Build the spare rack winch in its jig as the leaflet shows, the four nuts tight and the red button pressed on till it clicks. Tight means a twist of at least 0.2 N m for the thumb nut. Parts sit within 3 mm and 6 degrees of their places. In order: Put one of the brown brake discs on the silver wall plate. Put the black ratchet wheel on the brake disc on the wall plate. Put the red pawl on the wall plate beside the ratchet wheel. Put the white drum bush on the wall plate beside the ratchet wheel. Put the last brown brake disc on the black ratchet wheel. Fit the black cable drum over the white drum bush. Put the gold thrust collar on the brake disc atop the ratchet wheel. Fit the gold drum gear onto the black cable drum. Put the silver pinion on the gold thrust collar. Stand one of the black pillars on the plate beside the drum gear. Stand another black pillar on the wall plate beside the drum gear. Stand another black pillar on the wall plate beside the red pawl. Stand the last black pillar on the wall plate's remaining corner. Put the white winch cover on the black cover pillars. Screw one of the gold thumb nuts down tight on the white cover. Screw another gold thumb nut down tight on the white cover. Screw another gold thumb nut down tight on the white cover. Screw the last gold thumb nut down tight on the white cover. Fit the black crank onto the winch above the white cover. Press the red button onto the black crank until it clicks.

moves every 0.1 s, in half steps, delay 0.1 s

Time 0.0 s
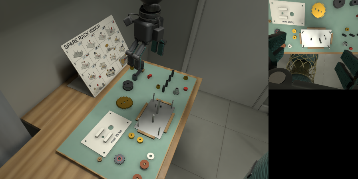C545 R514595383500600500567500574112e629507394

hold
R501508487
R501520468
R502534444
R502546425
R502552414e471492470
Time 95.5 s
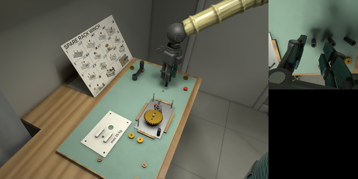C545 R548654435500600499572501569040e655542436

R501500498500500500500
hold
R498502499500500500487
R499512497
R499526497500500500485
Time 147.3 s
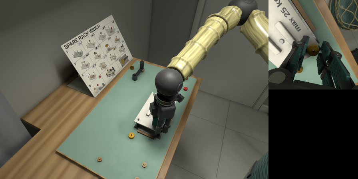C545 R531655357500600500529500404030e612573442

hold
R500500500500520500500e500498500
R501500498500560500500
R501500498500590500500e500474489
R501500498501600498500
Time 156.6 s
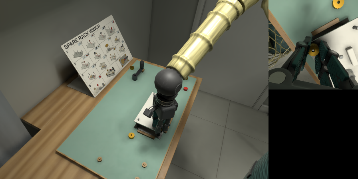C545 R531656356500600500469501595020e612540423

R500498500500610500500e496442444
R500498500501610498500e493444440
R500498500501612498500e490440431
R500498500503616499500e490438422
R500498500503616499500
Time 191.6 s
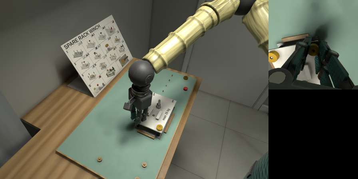C545 R510655367500600500441500581020e603556430

R500498500501606498500e494454467
R500498500501608498500e495454465
R500498500500606500500e495452461
R501498498502608501490e495450456
R501498498503608499500
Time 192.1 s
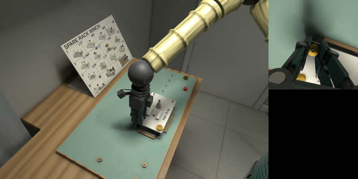C545 R510655367500600500538500592020e602544421

R501498498501608498500e492446447
R501498498500612500500e492446442
R500498500500614500500e491444435
R501496498501612498500e487444427
R500496500503598499500e488452432
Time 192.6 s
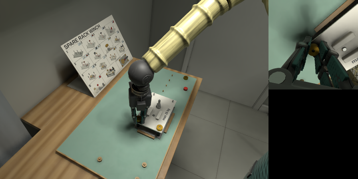C545 R510656367500600499600500500020e600529406

R500496500503556499500
hold
hold
R500496500500500500510
hold
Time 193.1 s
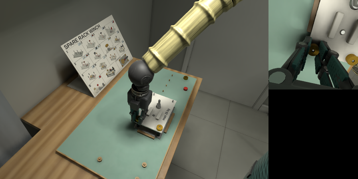C545 R510656367500600499590499456020e598523397

hold
hold
R501502498500498500500
R501500498500464500500
R500500500500418500500e509540556
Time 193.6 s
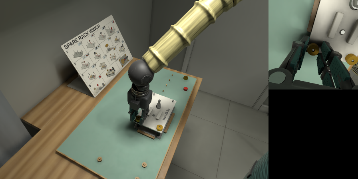C545 R510655367500600499591500459030e598523397

R499502502500392500500e511554572
R499502502500386500500e510558569
R499500497500386500500e508558562
R499500497500388500500e507556555
R500500500500390500500e505554550
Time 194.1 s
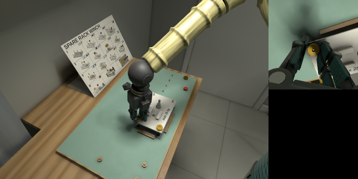C545 R510655367501600500582500558030e601536414

R500500500500390500500e505552545
R501502498500392500500e503550540
R501502498500392500500
R500500500500394500500e502544531
R500500500500394500500e502548531
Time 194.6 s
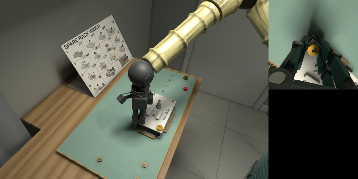C545 R510655367500600501490500600030e602550426

R500502500500396500500e502544527
R501500498500398500500e501540522
R499500497500398500500e501540522
R500500500500396500500
R500500500500396500500e501536518
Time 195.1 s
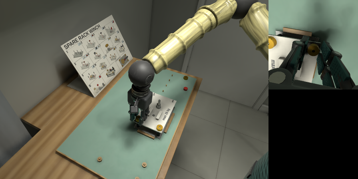C545 R509655367500600500411499545030e603562433

R501500498500396500500
R500502500500398500500e501536518
R498500499500398500500
R500502500500396500500e501532513
R500500500499420502482
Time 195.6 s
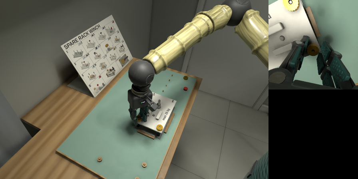C545 R510655367500600500409500458030e603571438

R501500498500462500500
hold
hold
R501500498500526500500e500500500
R501500498500568500500
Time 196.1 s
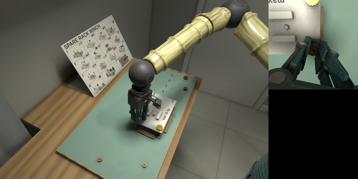C545 R510655367499600500428500430020e603574439

R501500498500594500500e500472489
R501500498500602500500e500472489
R501500498500604500500
R501500498500604500500e500466485
R499500497500602500500
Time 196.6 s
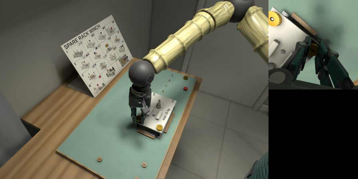C545 R510655367499600500401499514020e603567436

R499500497500604500500e498464480
R499500497500604500500e498466480
R501498498500604500500e499464478
R500498500500602500500
R500498500500604500500e496458472
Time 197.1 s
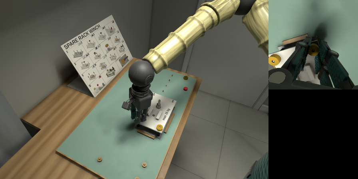C545 R510656367500600500458500591020e603557431

R499498497501606498500e495458472
R499498497501608498500e495452465
R501498498500610500500e495450461
R501498498502608501500e496450459
R500498500501606498500
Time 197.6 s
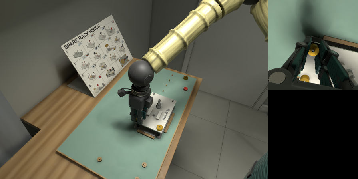C545 R510656367500600500557500582020e602545422

R501498498501608498500e492448447
R501498498501612498500e492446442
R501498498500614500500e490444437
R501498498503614499500e488444430
R501498498503598499500
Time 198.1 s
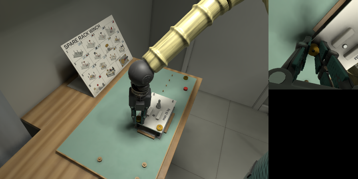C545 R510656367500600499600500501020e600530407

R500496500500556500500
hold
hold
R500496500500500500510
hold
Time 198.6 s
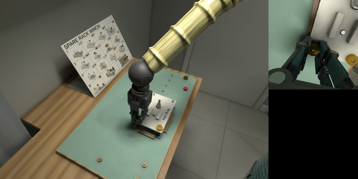C545 R510656367500600499590499456020e598524398

hold
hold
R499502497500498500500
R499502497500464500500e502518527
R501500498501418498500e508540558
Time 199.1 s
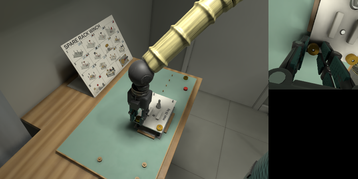C545 R510655367500600499592499460030e599524398

R501500503500394500500e511552567
R499502502500388500500e511556567
R500500500500388500500
R500502500500388500500e508554553
R500502500500390500500e507556551
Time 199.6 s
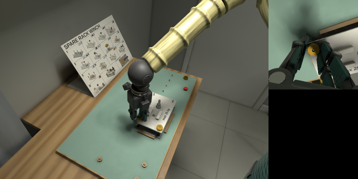C545 R510655367501600500582499557030e601537414

R501502498500392500500e505552545
R501500498500394500500e503548538
R501500498500394500500e503546534
R500500500500392500500e502546531
R500502500500394500500e501544529
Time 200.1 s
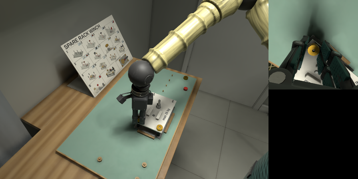C545 R510655367500600500492500600030e602551427

R500502500500398500500e502542525
R501500498500396500500
R498500499500396500500e500536520
R500500500500398500500e501542522
R500500500500396500500
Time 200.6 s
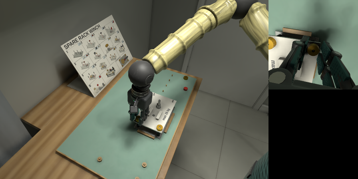C545 R509655367500600501412500547030e603562433

R501500498500396500500e501536518
R499500497500398500500
R498502499500398500500e500534515
R500500500500400500500
R500500500499416502482e502528512
